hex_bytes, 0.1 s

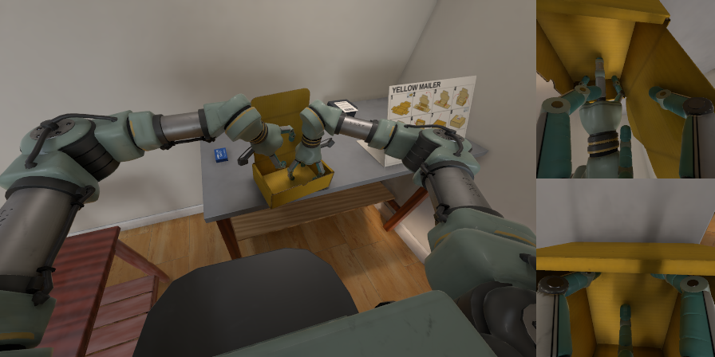R 136 484 484, 0 100 7, -8 7 -99, 77, tips 0 -46 147, 40 23 147, -41 23 147. L 39 357 466, 43 74 53, -85 13 51, 76, tips 0 45 146, 40 -23 146, -41 -23 147. Base. Camera 504, 0 73 69, 100 0 0

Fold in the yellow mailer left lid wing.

8008008008008008008FE8008008008008008008117FF7FA8117E67FD800800800729800800800800800800800800800800800800
